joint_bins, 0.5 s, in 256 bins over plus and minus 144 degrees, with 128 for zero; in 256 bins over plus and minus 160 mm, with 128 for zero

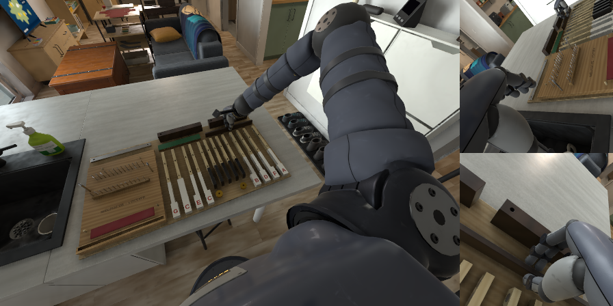R joints -66 141 18 92 38 -23 110, 608 -367 948, 3 -1 -100, 98 -19 3, 10, tips 15 34 125, 23 59 125, 6 60 125, -10 40 66, -21 39 59. L joints 63 73 -54 69 132 -83 -76, 520 441 1132, 10 -28 -96, -34 89 -30, 96, tips 15 12 123, 21 -106 124, 4 -106 125, -13 -107 122, -28 -104 102. Torso joints 796. Base. Camera 113 -41 1500, 51 -34 -79, -55 -83 0

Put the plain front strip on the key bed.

128 128 128 128 128 128 128 0 128 136 126 127 124 128 128 123 128 129 128 127 128 129 127 128 128 128 128 128 128 128 255 128 128 128 128 128 128 128 128 128 128 128 128 128 128 128 128 128 128 128
